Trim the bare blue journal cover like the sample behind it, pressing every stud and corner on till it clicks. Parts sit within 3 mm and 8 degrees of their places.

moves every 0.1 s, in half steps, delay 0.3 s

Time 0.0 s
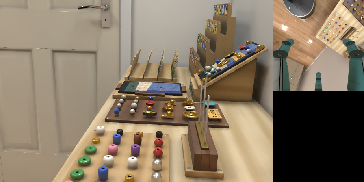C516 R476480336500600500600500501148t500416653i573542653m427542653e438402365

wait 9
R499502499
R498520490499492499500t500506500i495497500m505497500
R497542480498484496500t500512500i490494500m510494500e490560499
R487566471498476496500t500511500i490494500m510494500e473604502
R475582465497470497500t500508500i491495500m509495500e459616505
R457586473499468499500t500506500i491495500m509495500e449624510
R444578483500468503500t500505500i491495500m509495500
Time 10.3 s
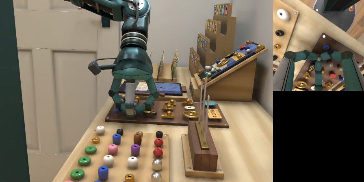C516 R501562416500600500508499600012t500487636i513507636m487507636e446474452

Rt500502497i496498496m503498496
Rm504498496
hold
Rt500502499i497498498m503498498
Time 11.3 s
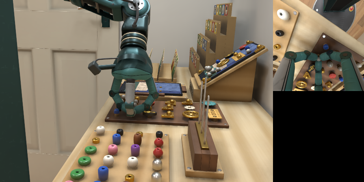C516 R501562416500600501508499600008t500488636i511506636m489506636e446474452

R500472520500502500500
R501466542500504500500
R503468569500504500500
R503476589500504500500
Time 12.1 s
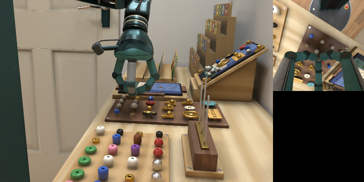C516 R501553430501600499511500599008t500488636i511506636m489506636e440474447

R503516589503506500500
R503518572
R503518552
R502518532501502501500
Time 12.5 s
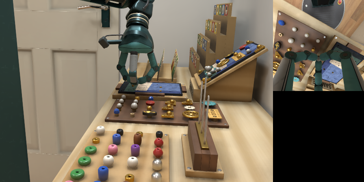C516 R502552452501600499514501599008t500488636i511506636m489506636e448475441

R502514516
R502508507
R500504503
hold
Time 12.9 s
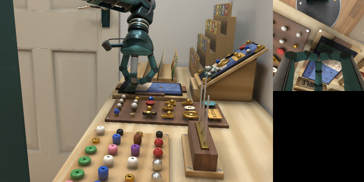C516 R502556464501600499517501599008t500488636i511506636m489506636e456476444

hold
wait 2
R501506499501500501500
R501512499
R501512499
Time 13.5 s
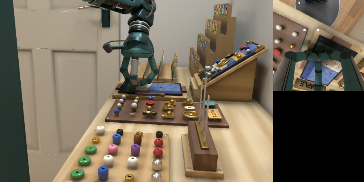C516 R503557465500600500517500599008t500488636i511506636m489506636e457476445

R501510499
R500508500
R500506500
hold
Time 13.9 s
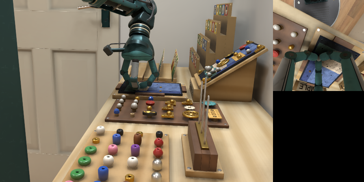C516 R503560464500600500517500599008t500488636i511506636m489506636e457476446

hold
Ri497497497m503497498
hold
hold
R499502499t500506496i491494493m508494494
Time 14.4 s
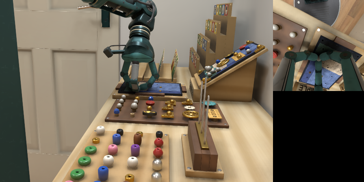C516 R503561464500600500517500599008t500488636i511506636m489506636e458476446

R499506499t500512491i484490485m516490486
R499510499t500516487i479487478m521487479
R497514500i478487478m521487479
R497520500t500516488m521487479
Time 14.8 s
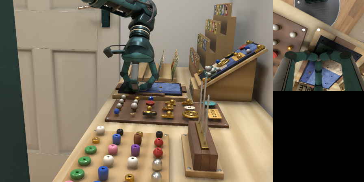C516 R503561464500600500517500599008t500488636i511506636m489506636e458476446

R496526499i478487479m522487479
Ri478487480
hold
hold
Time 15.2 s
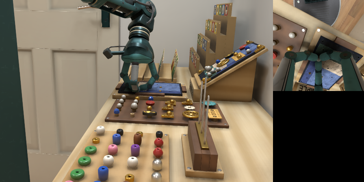C516 R503561464500600501517499599008t500489635i511506635m489506635e458476446

R499510499t500509494i488493491m512493491
R500498500t500501500i499500500m501500500
R500496500t500499500i501500500m499500500
R500494500t500498500i501501500m499501500
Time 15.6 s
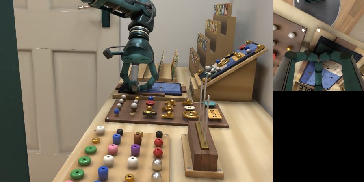C516 R503561464501600501517499599008t500489635i511506635m489506635e458476446

R499488499
R500482497500502500500t500500499i499500500m501500500
R505478486500514500500t500498499i501501500m499501500
R513476469500530500500t500497500i502501500m498501500
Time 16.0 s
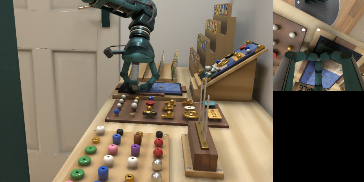C516 R503561464500600500517500599010t500487635i512507635m488507635e457476446

R527478437500544500500t500497502i503501501m497501501
R539480410500554500500
R543486394499556499500t500499501
R544492390497554500500
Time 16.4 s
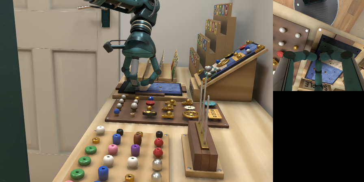C516 R504556461500600501527499596013t500485635i512507635m487507635e456476445

R546500389497552500500
R546504391497552500500
R538508409499548501500
R531508427499542501500
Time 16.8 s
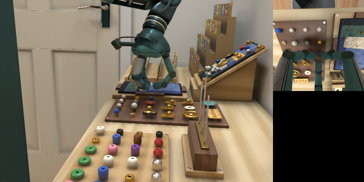C516 R513553440500600501563499578016t500484636i514508636m486508636e461476448

R522510451497532500500
R513508471499520499500
R507506484499510499500
R503506491
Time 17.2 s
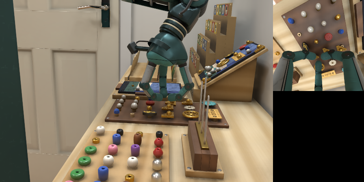C516 R521555420500600501586500551016t500484636i514508636m486508636e476474443

hold
hold
hold
hold
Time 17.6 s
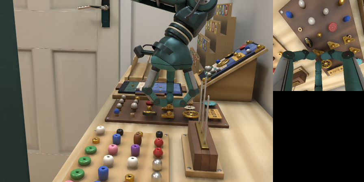C516 R523556416500600500591500542016t500484636i514508636m486508636e480473441

hold
R500510500500498500500
R500520500
R500520500
R500518500
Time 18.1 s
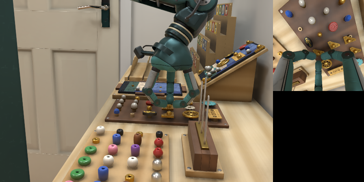C516 R523556416500600500590500543016t500484636i514508636m486508636e480473441

R500514500
R500508500
hold
hold
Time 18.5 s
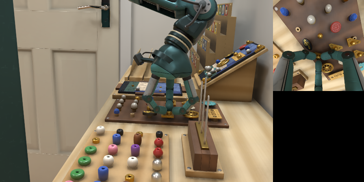C516 R523561416500600500590500543016t500484636i514508636m486508636e482472441

Rt500503500i498499500m502499500
Rt500505500i496498500m504498500
hold
Rt500504500i496498500m504498500
Rt500499500i496498500m504498500
